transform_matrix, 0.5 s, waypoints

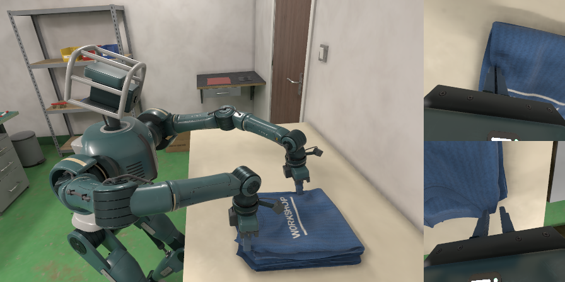R 530 -139 880, 1 -1 -100, 39 -92 1, 24. L 656 153 875, 17 8 -98, 38 -92 -1, 2. Base. Camera 654 -660 1467, -33 83 -44, 94 35 -6
right matrix: 0.920 0.392 0.011 0.530 0.393 -0.920 -0.005 -0.139 0.008 0.009 -1.000 0.880; gripper: 0.024
left matrix: 0.909 0.383 0.166 0.656 0.375 -0.924 0.077 0.153 0.182 -0.008 -0.983 0.875; gripper: 0.002
base: 0.000 0.000 0.000

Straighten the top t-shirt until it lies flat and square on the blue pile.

right matrix: 0.920 0.392 0.012 0.534 0.392 -0.920 -0.005 -0.137 0.009 0.010 -1.000 0.859
left matrix: 0.909 0.383 0.165 0.657 0.375 -0.924 0.077 0.153 0.182 -0.008 -0.983 0.875; gripper: 0.001
